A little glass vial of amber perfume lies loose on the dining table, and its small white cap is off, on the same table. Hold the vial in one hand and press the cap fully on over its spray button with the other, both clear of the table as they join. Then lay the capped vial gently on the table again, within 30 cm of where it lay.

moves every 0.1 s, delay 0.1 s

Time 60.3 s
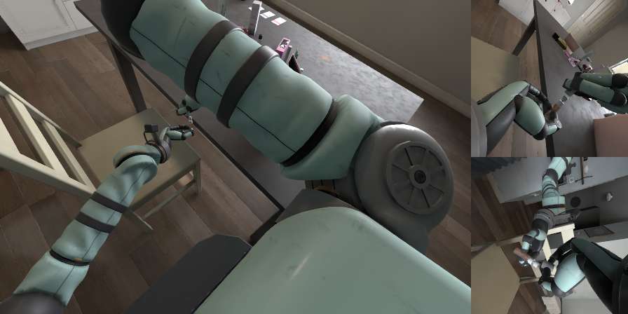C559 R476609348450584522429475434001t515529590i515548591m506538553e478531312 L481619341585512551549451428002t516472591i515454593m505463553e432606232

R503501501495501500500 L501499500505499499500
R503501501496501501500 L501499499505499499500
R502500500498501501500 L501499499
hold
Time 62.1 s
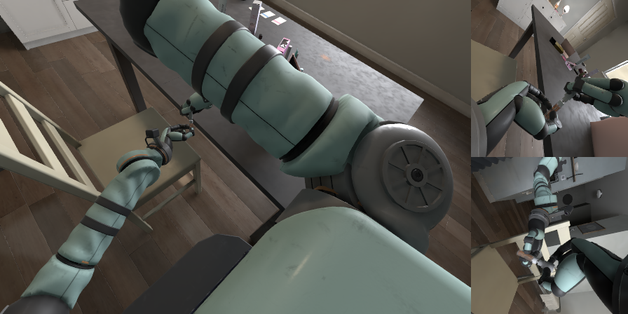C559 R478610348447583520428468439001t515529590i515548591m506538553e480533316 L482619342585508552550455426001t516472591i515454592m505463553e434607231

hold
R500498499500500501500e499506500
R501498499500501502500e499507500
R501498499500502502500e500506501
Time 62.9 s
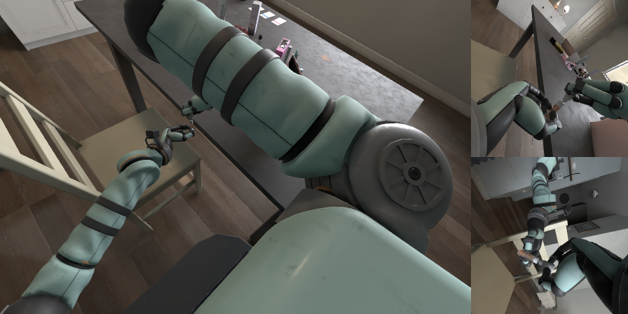C559 R478611348444580520427465441001t515529590i515548591m506538553e480536317 L481619342585508552550455426001t516472591i515454592m505463553e434607231

R501501496 Lt500488494
R501501497e497507498
R500501497
Rt502519488i504481486
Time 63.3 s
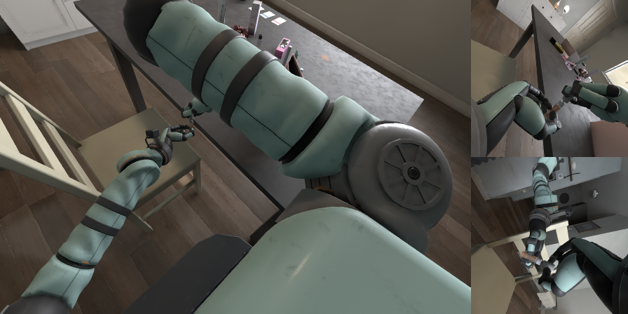C559 R478612347444580520427465441001t515529590i515548591m506538553e479537316 L481619342585508552550455426001t515472591i515454593m505463553e434608231

hold
hold
hold
hold
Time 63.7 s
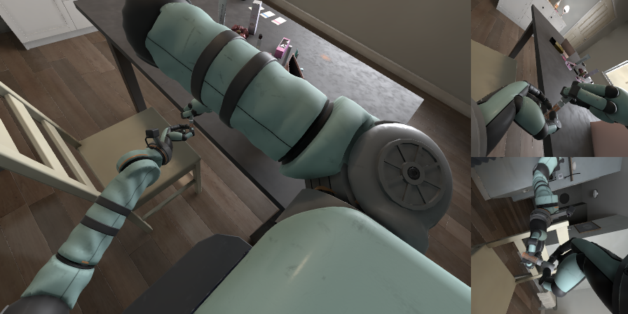C559 R478612347444580520427465441001t514529590i516548591m506538553e480537316 L482619342585508552550455426001t515472591i515454593m505463553e434607231

R500499498
R500501497
R501502496
R501503495e496509496
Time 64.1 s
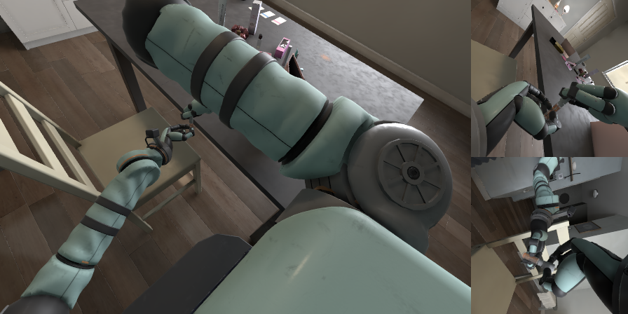C559 R478613347444580521427465441000t514530590i516548591m506538553e479537316 L482619342585508552550455426001t515472591i515454593m505463553e434607231

R501504495
R501505494 Lt502488493i503512492
R501506494 Lt503486492i503514491
R501506494e496512496 Lt504484490i504516488
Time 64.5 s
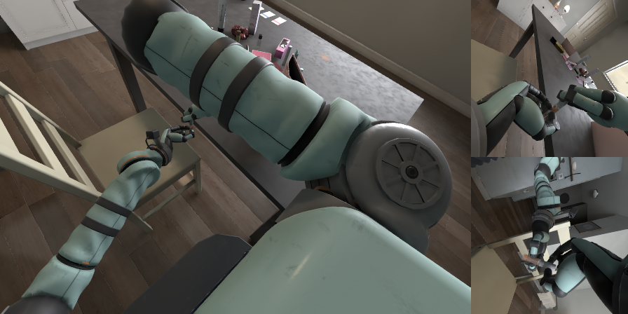C559 R479614345444580521427465441000t512530589i516548591m506538553e479540315 L482620342585509552550455426001t512472591i515454593m505463553e434608231

R501506494 Lt505482489i504517487
R501505495 Lt506480487i505519485
R501504496 Lt507478486i505520483
hold
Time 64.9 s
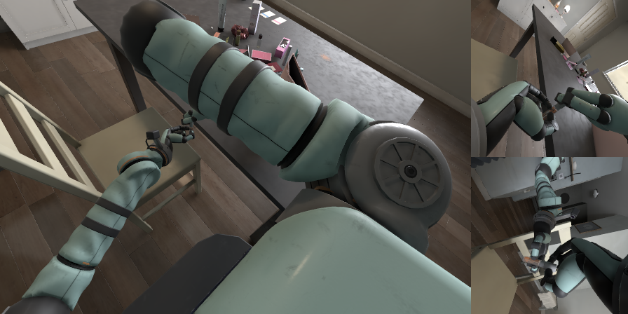C559 R479615344444580521427465441000t512530589i516548591m506538553e478541314 L482620341585509552550455426000t511471590i515454593m505463553e434608231

hold
R500501498
R500499500
R500497501
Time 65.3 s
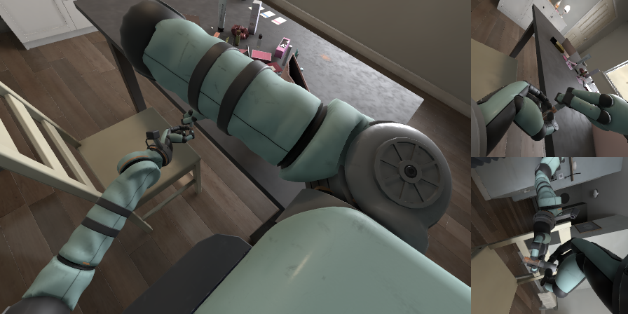C559 R479615345444580521427465441000t512530589i516548591m506538553e478541314 L481620342585508552550455426000t511471590i515454593m505463553e434608231

R500497501
R500498500t506519489i504481486
Lt507480487i505519485
Lt507484490i504516488m500499499
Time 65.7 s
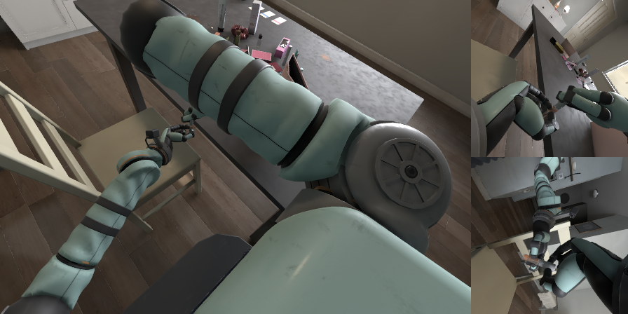C559 R479614346444580521427465441000t514530589i516548591m506538553e478540315 L482619342585508552550455426000t512471591i515454593m505463553e434607231

Lt506488493i503512492
Lt506485491i504515490
R500499498 Lt505483489i504516488
Lt505481488i504518486
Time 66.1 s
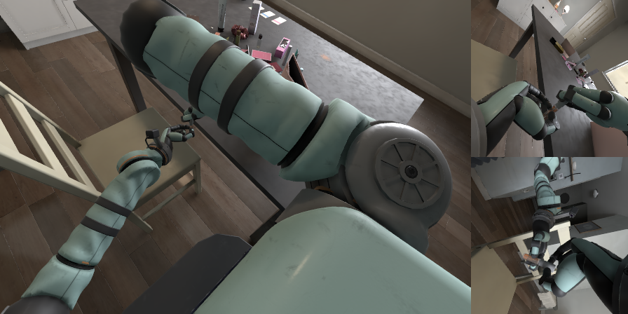C559 R478614346444580521427465441001t515529590i516547591m506538553e478540315 L482619342585508552550455426001t514471591i515454593m505462552e434607231

R500498499 Lt506479486i505519484
R500497499 Lt506478485i505520483m500500501
R500497499e501497501
R501497500e502496502 Lt505480487i505518486
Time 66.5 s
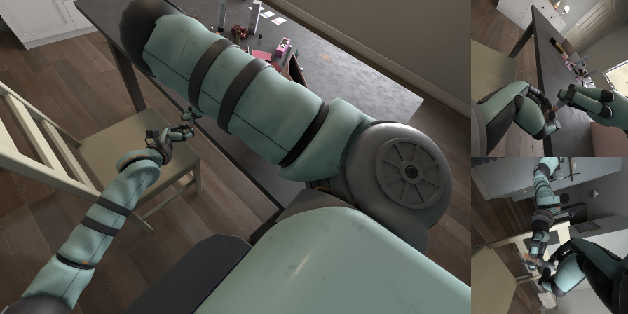C559 R478613346444580521427465441001t515529590i516547591m506538553e479539315 L482619342585508552550455426001t514471591i516454592m505462552e434607231

Re501499501
Lt504485491i503514490m500500499
Lt503489494i502510493
hold
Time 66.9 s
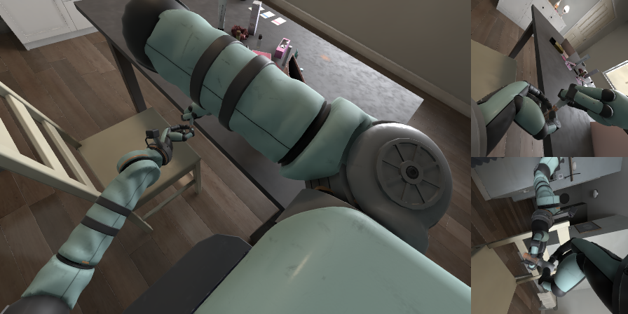C559 R478613346444580520427465441001t515529590i516547591m506538553e479539316 L481619342585508552550455426001t515471591i516454592m505462552e434607231

hold
R500498499
R500497499
R500497500
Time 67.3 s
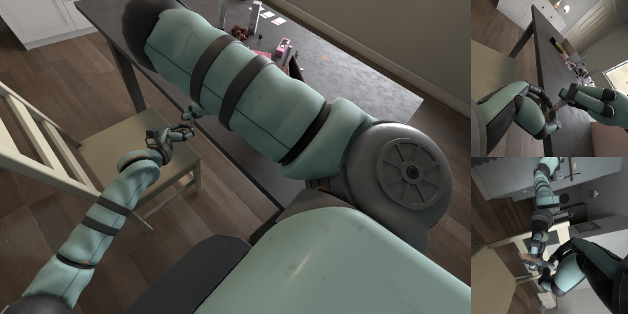C559 R478613346444580520427465441001t515529590i516547591m506538553e479538315 L481619342585508552550455426001t515471591i517454593m505462552e434607231

R500497500
hold
hold
hold
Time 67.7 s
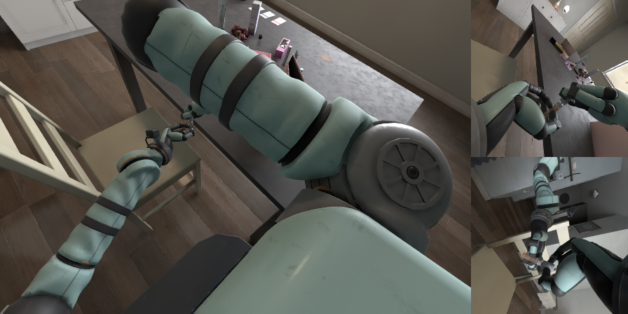C559 R478613347444580520427465441001t516529590i516547591m506538553e479538315 L481619342585508552550455426001t516471591i517454593m505462552e434607231

hold
hold
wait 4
R500497498
hold
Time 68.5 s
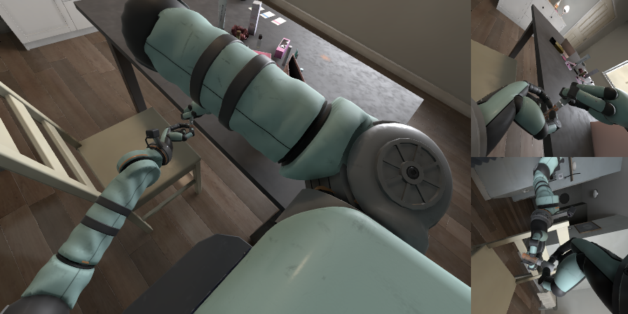C559 R478612347444580521427465441001t516529590i516547591m506538553e479538315 L481619342585508552550455426001t516471591i517454593m505462552e434607231

hold
hold
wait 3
R500499498
R500500497
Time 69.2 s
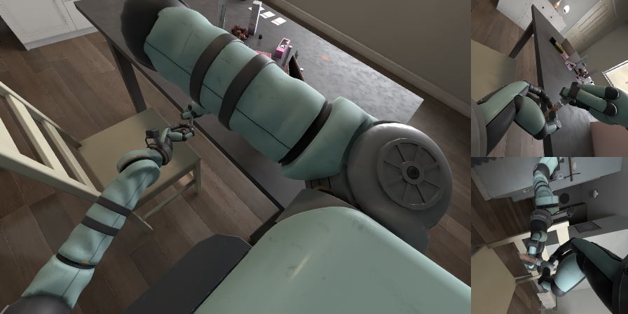C559 R478612347444580520427465441001t516529590i516547591m506538553e479538315 L481619342585508552550455426001t515471591i517454592m505462552e434607231

R500501497
R500501497
R501501497
R501501497
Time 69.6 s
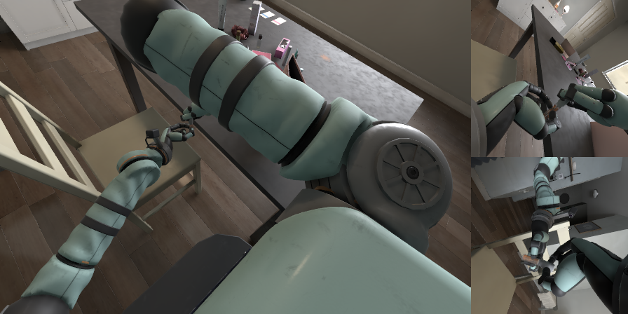C559 R478613346444580520427465441001t516529590i516547591m506538553e479539315 L481619342585508552550455426001t515471591i517454592m505462552e434607231

hold
Lt504489494i501511493m500500501
hold
hold
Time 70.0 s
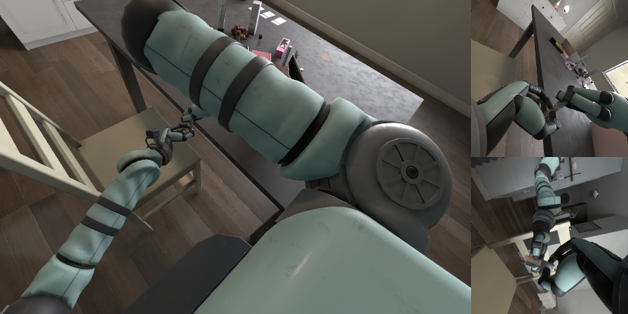C559 R478614346444580521427465441001t516529590i516547591m506538553e479539315 L481619342585508552550455426001t516472591i516454592m505462552e434607231

R500500497 Lt503486493
R501502496e496508496 Lt503484491i503513492
R501503496 Lt503482490i503515490
R500503495 Lt504480488i504517488
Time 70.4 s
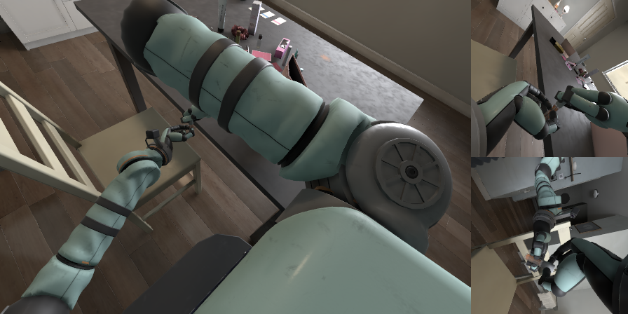C559 R478615345444580520427465441001t515529590i516547591m506538553e478541315 L481619342585508552550455426001t516472591i516454592m505462553e434608231

R501504495 Lt505479486i505519486
R501505494e497511496 Lt505478485i505520485
R501505494
R501505494 Li505519485
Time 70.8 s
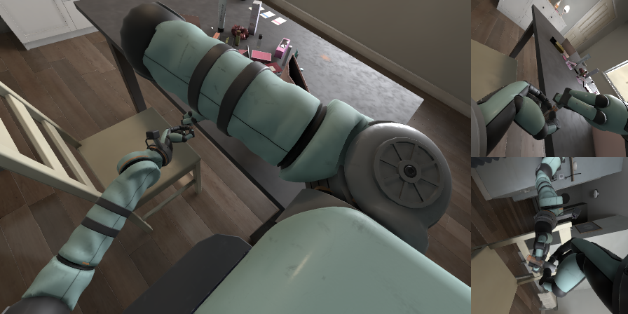C559 R478616344444580521427465441000t513529589i515548591m506538553e477543314 L481620341585509552550455426001t515471591i515454592m505462553e434607231

hold
hold
hold
R500500498
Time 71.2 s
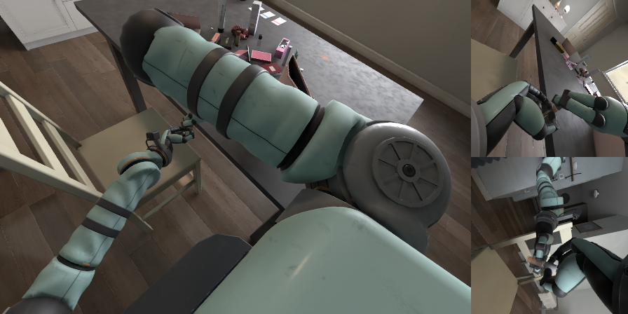C559 R478617344444580521427465441000t513530589i515548591m506538553e477543314 L481620341585508552550455426000t513471591i515454593m505462553e434608231

R500497500
R500495501
R500495500 L500495500
R500497499
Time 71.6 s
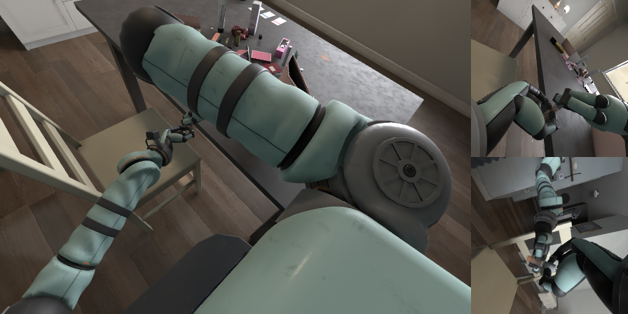C559 R478615345444580520427465441001t514529590i516547591m506538553e477542314 L481619342585508552550455426000t515471591i515454593m505462553e434607231

hold
hold
R500498499
R500497499
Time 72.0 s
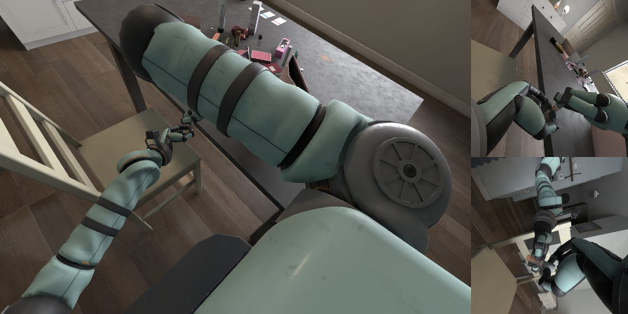C559 R478615345444580520427465441001t515529590i516547591m506538553e477542314 L481619342585508552550455426000t515471591i515454592m505462553e434607231

R500496499e501497502
R501496500e502496503
Re501499501 Lt505480487i505518486
R500497499
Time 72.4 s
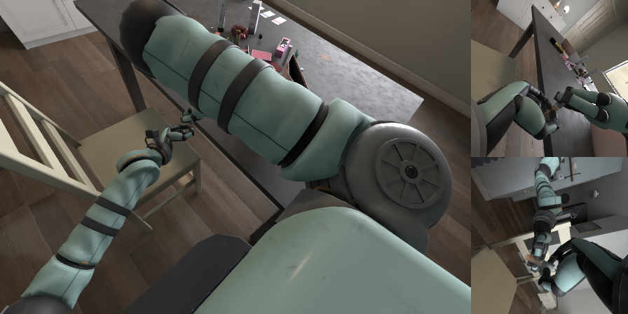C559 R478614345444580520427465441001t515529590i516547591m506538553e478540315 L482618342585508552550455426000t516471591i516454592m505462553e434607231

Lt504478486i505519485
hold
hold
hold
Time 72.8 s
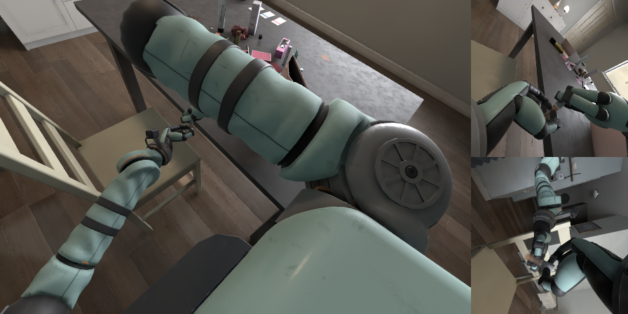C559 R478614345444580520428465441001t515529590i516547591m506538553e478540315 L481619342585508552550455426000t517471591i516455592m505462553e434607231

R501497499
hold
R500497499
R500497499
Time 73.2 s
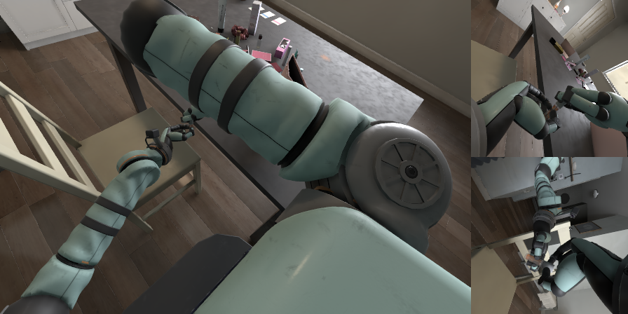C559 R478614346444580520428465441001t516529590i516547591m506538553e478540315 L481619342585508552550455426000t517471591i516455592m505462553e434607231

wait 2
L500498499
Lt502483489i503515489
L500498499t501494497i501506497
Lt500501500i500499500
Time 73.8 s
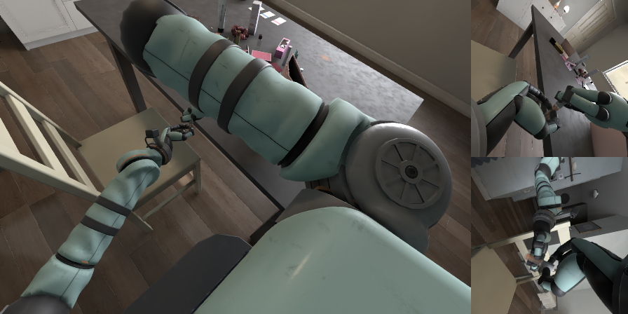C559 R478614346444580520428465441001t516529590i516547591m506538553e478540315 L481619342585508552550455426001t516471591i516454592m505462553e434607231

L500498499t500501500
Lt501502500i500498500
Lt501502500i500498500
Lt500506500i499493499m500501501
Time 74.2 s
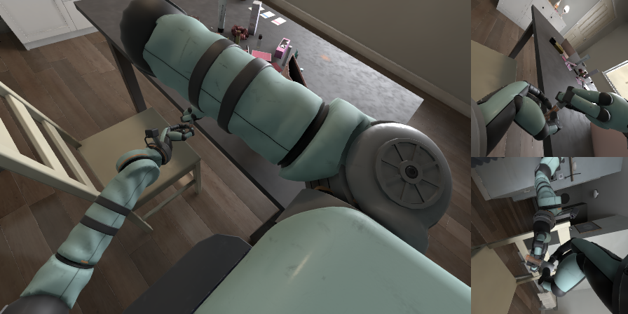C559 R478614346444580520427465441001t515529590i516547591m506538553e478540315 L481619342585508552550455426004t517474591i515452593m505462553e433607231

Lt498510500i498488499m500501505
Lt498507500i499491499m500502506
Lt498502500m500501506
Lt499500500i500497500m500500505
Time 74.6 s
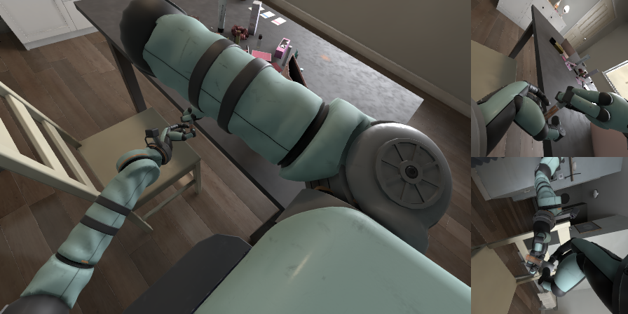C559 R478614346444580520427465441001t515529590i516547591m506538553e478540315 L481619342585508552550455426016t515482591i514442592m505464558e434607231

Rt502520487 L498499497t498505500i499492500m500500504
L495500494
R501498499500500499500 L491502489
R502498499500499498500 L485502484
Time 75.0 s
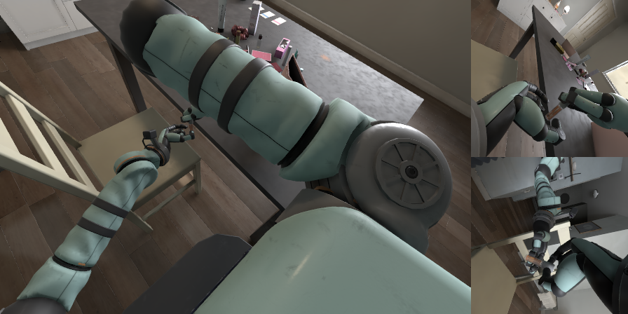C559 R478614346445581520427465441001t515529590i516547591m506538553e478540314 L479620340585508552550455426024t513486591i513435592m505464562e432608229

R505499499499497496500 L476501478e475502481
R509500500498496494500 L468499474e467499477
R513500502498494491500 L465497472e464495474
R516501503497492488500 L465496473e465491475
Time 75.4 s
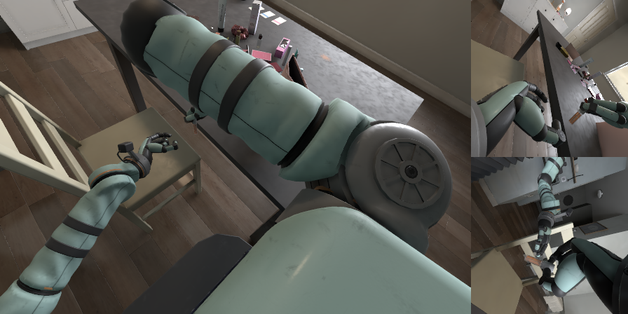C559 R482614346451586515428470437001t514529590i516547591m506538553e478540315 L466620330585509553550455426025t513486591i513434592m505464562e419608218

R519502503496491486500 L473496479e472490481
R520502503496491485500 L483497486e481492488
R520502503496490485500 L492498493e490494495
R520502503495490485500 Le496496500
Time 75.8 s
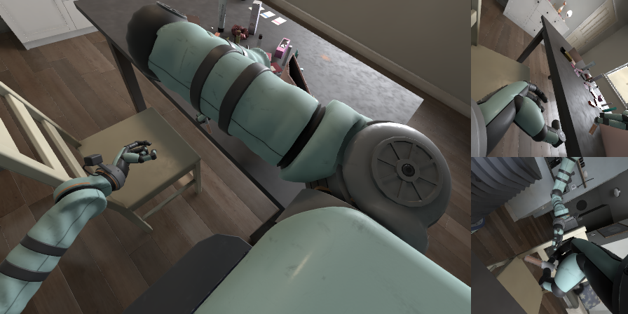C559 R492616347470595503433481428001t514529590i516547591m506538553e479543316 L457619323585508552550455426025t513486591i513434592m505464562e412606212

R520503504496491485500
R519503503496491486500
R520504503496490486500
R521505503496490485500
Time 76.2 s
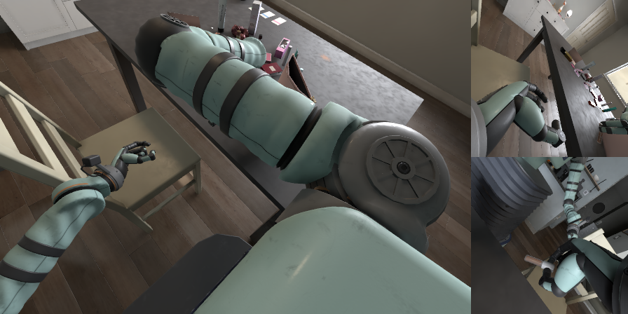C559 R501619349492599493441490420001t514529590i516547591m506538553e481547318 L457619323585508552550455426025t513486591i513434592m505464562e411606212

R521507503496491485500
R522509503496491485500
R523510503496490485500
R524512503496490486500
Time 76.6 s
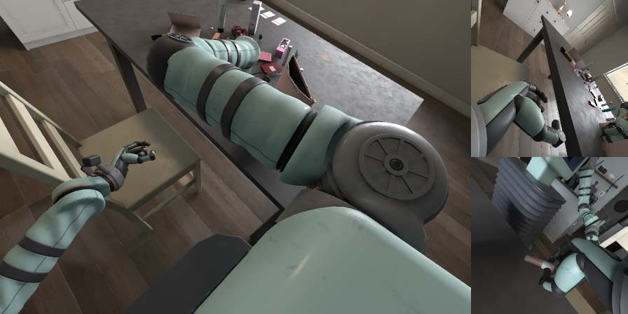C559 R512623351517598487452496412001t514529590i516547591m506538553e482555319 L457619323585508552550455426025t513486591i513434592m505464562e411606212

R524512503496490486500
R524512503496490485500
R523512502497491486500
R520512502497492488500
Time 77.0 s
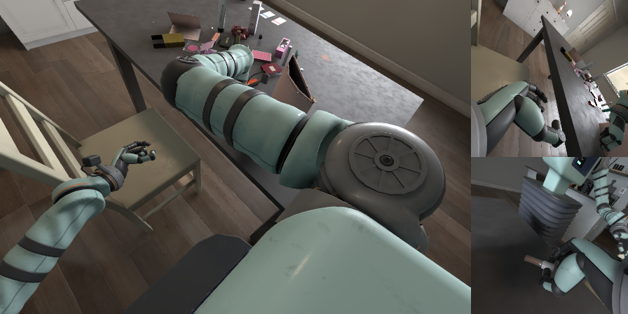C559 R523629352540591485465499406001t514529590i516547591m506538553e486565320 L457619323585508552550455426025t513486591i513434592m505464562e411606212

R515513501498494491500
R510513500499496494500
R505511500500497496500
R502509499
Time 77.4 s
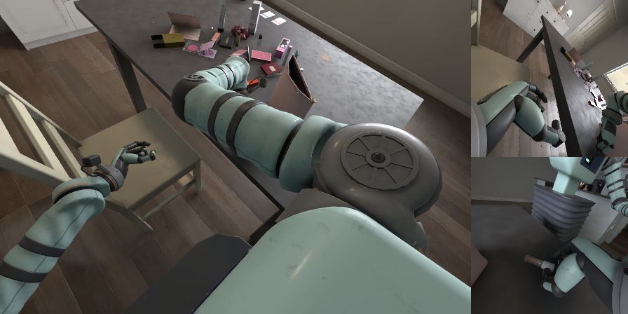C559 R528635353550585485472500404001t514529590i516547591m506538553e489572320 L457619323585508552550455426025t513486591i513434592m505464562e411606212

R501507498500500500500
R500504499
R500502499
hold
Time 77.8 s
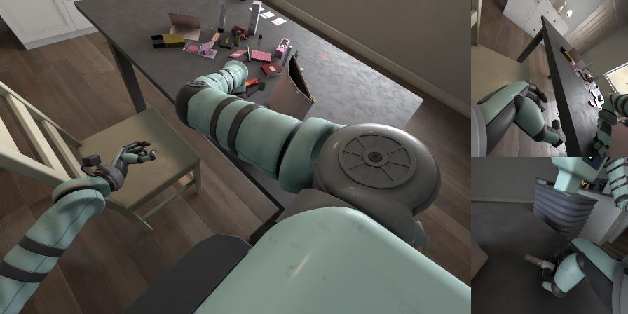C559 R528638353550585485472500404001t515529589i516547591m506538553e490574320 L457619323585508552550455426025t513486591i513434592m505464562e411606212

hold
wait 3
L500499501
hold
hold
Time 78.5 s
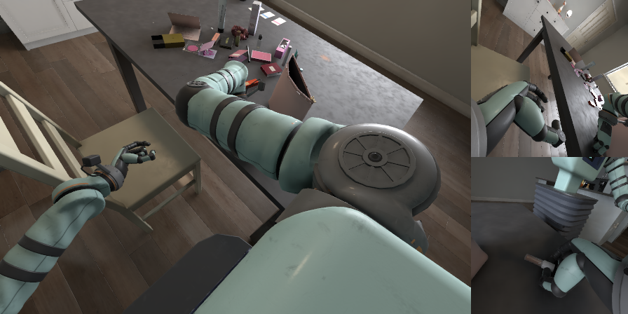C559 R528638354550585486472500404001t515529589i516547591m506538553e489574320 L457619324585508552550455426025t513486591i513434592m505464562e411605213

hold
R501500499
Rt502515491i503486491
R501499499t501505498i501494498 L501498499
Rt500499500i500500501
Rt500499500i500501500
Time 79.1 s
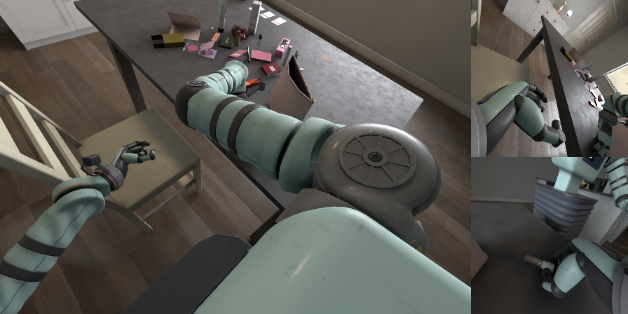C559 R528637353550585485472500404002t515528590i516548591m506538553e489574320 L457619324585508552550455426025t513486591i513434592m505464562e411606212

Rt500499500i500502500
Rt500498499i500502499
Rt499495500i499507500m500500501
Rt499493502i498509500m500499505
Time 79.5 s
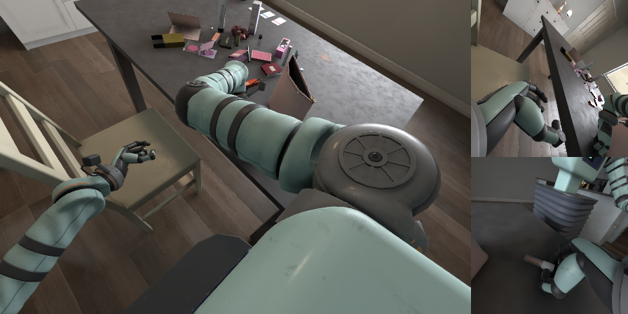C559 R528638353550585485472500404006t515525589i516550591m506538553e489574320 L457619324585508552550455426025t513486591i513434592m505464562e411606212

R500499499t499493502i498509501m500500505
Rt499494502i499507501m500500505
Rt499492501i499508500m500500505
R500497499t497487500i498513499
